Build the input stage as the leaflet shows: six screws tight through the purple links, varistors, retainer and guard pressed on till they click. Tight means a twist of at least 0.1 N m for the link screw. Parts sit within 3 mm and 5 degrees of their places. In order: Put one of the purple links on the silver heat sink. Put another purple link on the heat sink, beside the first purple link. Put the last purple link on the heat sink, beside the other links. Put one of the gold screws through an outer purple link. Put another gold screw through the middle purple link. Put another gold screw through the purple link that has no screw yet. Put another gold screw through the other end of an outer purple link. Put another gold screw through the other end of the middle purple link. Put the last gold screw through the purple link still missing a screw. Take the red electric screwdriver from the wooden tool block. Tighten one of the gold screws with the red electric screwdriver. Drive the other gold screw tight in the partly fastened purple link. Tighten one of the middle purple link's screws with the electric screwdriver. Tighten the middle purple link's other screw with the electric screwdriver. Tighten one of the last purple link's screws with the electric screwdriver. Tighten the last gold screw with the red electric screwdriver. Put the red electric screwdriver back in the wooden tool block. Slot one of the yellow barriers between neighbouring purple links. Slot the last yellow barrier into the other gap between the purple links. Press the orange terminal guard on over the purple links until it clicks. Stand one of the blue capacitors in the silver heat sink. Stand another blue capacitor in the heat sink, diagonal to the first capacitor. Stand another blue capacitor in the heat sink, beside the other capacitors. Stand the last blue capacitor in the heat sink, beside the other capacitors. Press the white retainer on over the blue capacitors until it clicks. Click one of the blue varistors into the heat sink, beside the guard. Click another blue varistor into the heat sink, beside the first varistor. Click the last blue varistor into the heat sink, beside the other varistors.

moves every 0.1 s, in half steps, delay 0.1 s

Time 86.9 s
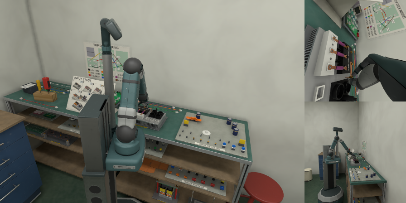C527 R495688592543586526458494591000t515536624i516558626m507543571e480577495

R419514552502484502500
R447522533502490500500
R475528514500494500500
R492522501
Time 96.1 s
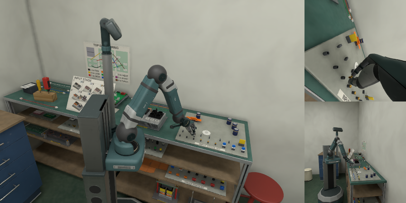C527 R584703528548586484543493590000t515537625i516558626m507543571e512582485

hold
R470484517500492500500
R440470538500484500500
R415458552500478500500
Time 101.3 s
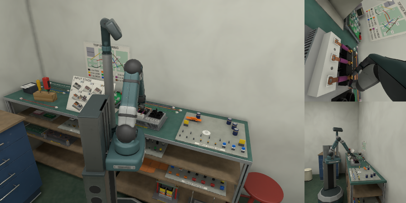C527 R494694596543586527458493590010t515529625i515564626m507543573e480580502

Rt501501500
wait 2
R508480491500502500500
R516464481500504500500
R537470452500510500500
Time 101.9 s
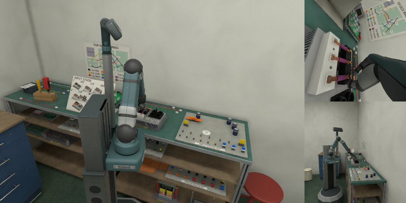C527 R496691594543586526459493591008t515530625i515563626m507543574e480579498

R560488430500516500500
R580498421500520500500
R589500425498524500500
R596500432498526500500
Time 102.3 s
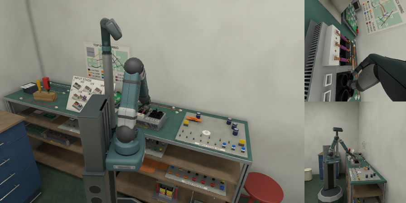C527 R509689579546586521471492595008t515530625i515563626m507543574e483575489

R601500435498526500500
R602500433500528500500
R600500429500528498500
R597500424500528498500
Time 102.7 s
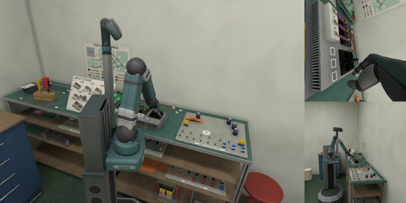C527 R528689566549587512490492599008t515530625i515563626m507543574e486574484

R596500422498528500500
R596500422498530500500
R598500422498530500500
R597502424500530498500
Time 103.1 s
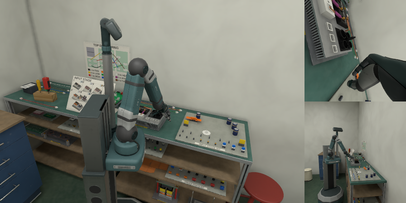C527 R546689551550587501510493599008t515530625i515563626m507543574e489573479

R599508427500530498500
R604518434498528498500
R608528444498526500500
R611536451498526500500
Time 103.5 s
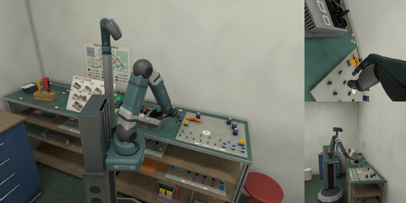C527 R565693538549587492528493596008t515530625i515563626m507543574e497575480

R610540455500524498500
R606542452500522498500
R602540452500520498500
R590536451500518498500
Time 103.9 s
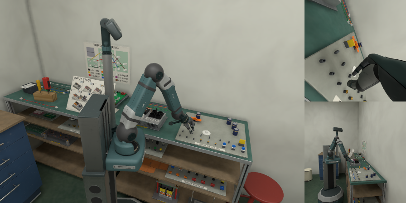C527 R586701529547587484543493590008t515530625i515563626m507543574e512581484

R573528456500516498500
R544516471
R519506487
hold
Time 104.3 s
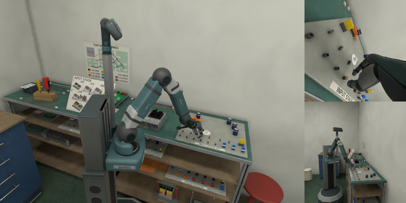C527 R596705524547586481549493587008t515530625i515563626m507543574e518585484

R500500498500500500500
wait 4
R500510502
R500522502
R500526502
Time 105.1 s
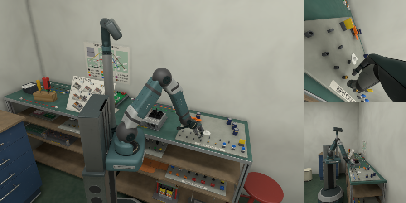C527 R596706524547586481549493587008t515530625i515563626m507543574e520586485

R500522500
R500512500
hold
hold
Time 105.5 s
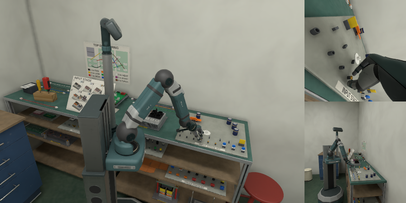C527 R596710524547586481549493587008t515530625i515563626m507543574e522588486

hold
Rt500507500i501494500
R498500502
Ri501494500
Rt500506500i501494500
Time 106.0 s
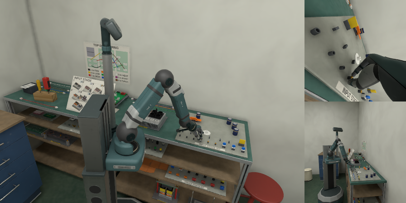C527 R596710524547586481549493587001t515535625i516559626m507543574e522588486

Rt500504499i500497499
Rt500504498i500497498m500500498
R500496500
R500474500m500500497
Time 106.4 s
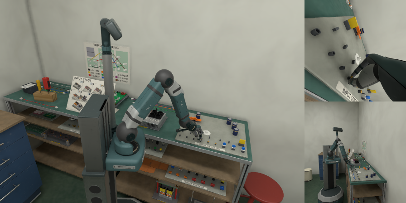C527 R596710524547586481549493587000t515536625i516558625m507543573e521588486

R500454500
R500462498
R500484498
hold
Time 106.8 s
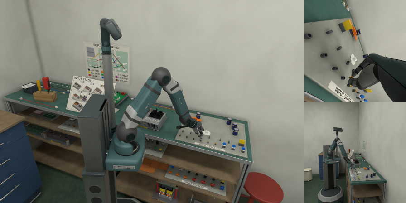C527 R596703524547586481549493587000t515536624i516558625m507544571e517584484

hold
R470488519500492500500
R440476540500486500500
R415466552500480500500
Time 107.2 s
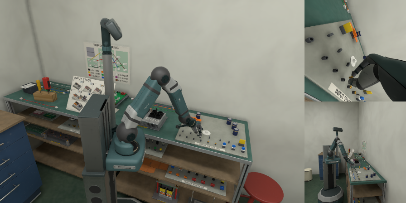C527 R590701528548586483545493589000t515536624i516558625m507544571e513582484

R407464550500480500500
R404462549500478500500
R400462547500478502500
R398466548500476502500
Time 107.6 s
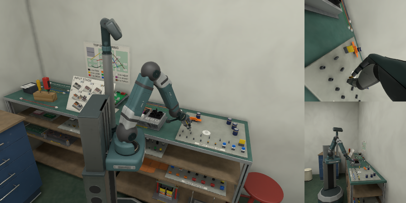C527 R571693537550586490531493595000t515536624i516558625m507544571e500576482

R397470550500476502500
R397476554500474500500
R398482559500472500500
R399490563500472500500
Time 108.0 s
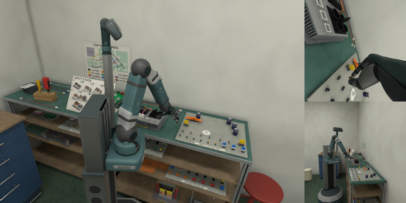C527 R551688547551586499514493599000t515536624i516558625m507544571e490573478

R398496567500472502500
R396500566500470502500
R395502564502470502500
R393502560502470502500
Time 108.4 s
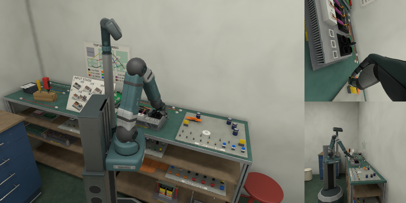C527 R532688560550586509493493600000t515536624i516558625m507544571e486572480

R392502557502470502500
R391500553500470502500
R387500549500470502500
R384500544502470502500
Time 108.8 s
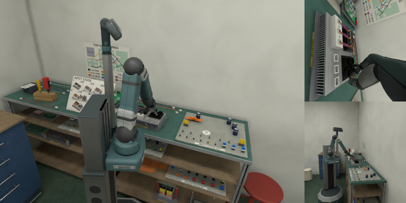C527 R511688571547586518474494596000t515536624i516558625m507544571e482573482

R383500540502472502500
R382500533502472502500
R380500531500472502500
R382500533500472500500
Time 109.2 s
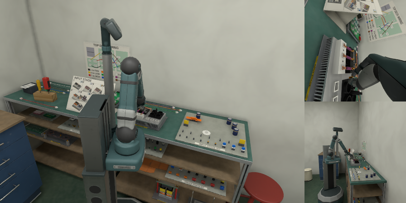C527 R489688578542586528456493589000t515536624i516558625m507544571e478573485

R385502538500472500500
R397508538502476502500
R413514533502482502500
R443522520500488502500
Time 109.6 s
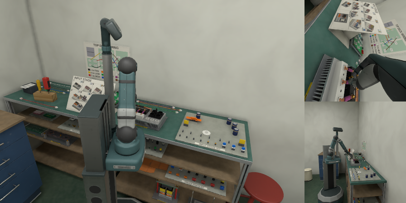C527 R470689585537586534442493581000t515536624i516558625m507544571e473575491

R474528507
R491520502t501503499
R496508499
hold
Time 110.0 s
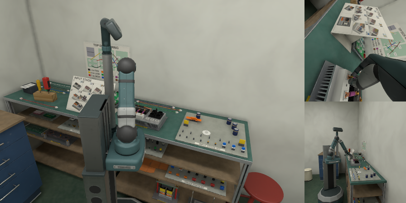C527 R466693587536586535440493580000t515536624i516558625m507544571e472577495

hold
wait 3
R500500500
R500502502
hold
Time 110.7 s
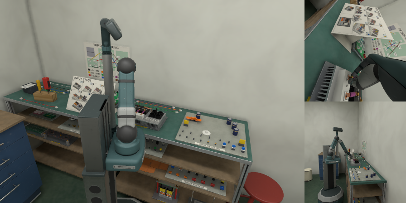C527 R466693587536586535440493580000t515536624i516558625m507544571e472577495

R500504500
R500506498
R500506498
hold
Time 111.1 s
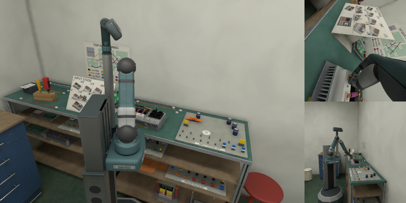C527 R466694587536586535440493580000t515536624i516558625m507544571e472577496

hold
hold
hold
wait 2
R500488500
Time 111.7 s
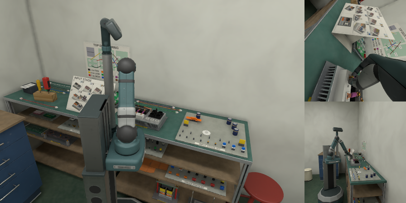C527 R466694587536586535440493580000t515536624i516558625m507544571e472577496

R500478500
R500480500
hold
hold
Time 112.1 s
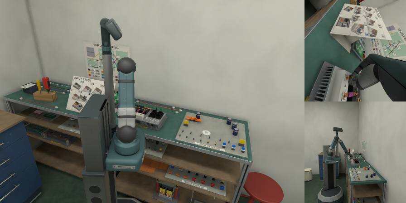C527 R466691586536586535440493580000t516536624i516558625m507544571e472576493

hold
hold
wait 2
R511482496500502500500
R528468489502506500500
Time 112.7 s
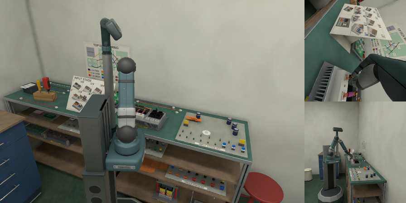C527 R466691587536586535440493580000t516536624i516558625m507544571e473576492

R561472477502514500500
R589488468500520500500
R605498468498526500500
R613500474498526500500
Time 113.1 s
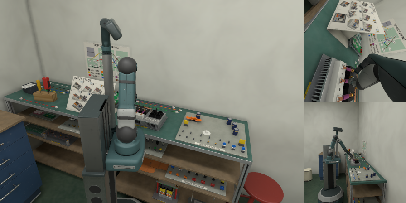C527 R479686582540586531449493586000t516536624i516558625m507544571e476573485

R617500481500528500500
R621500485500528498500
R623502486500528498500
R621500482500528500500
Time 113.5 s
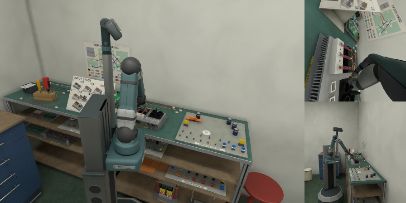C527 R502686578545586523466493594000t516536624i516558625m507544571e481573485

R620500477500528500500
R619500473500528498500
R620500469498528498500
R620500469498526498500
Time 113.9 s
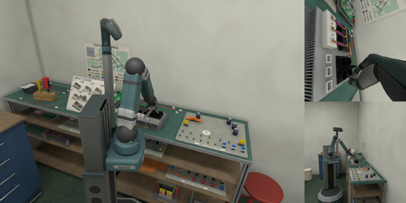C527 R525687573548586514484492598000t516536624i516558625m507544571e486574485

R621500473500526498500
R620500479500526500500
R621500485500524500500
R622502490500522498500
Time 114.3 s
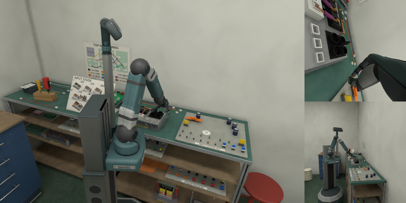C527 R547687569550587505502493600000t516536624i516558625m507544571e493576488

R621508494500520498500
R620514498500518498500
R619522504500516498500
R617528507500516500500
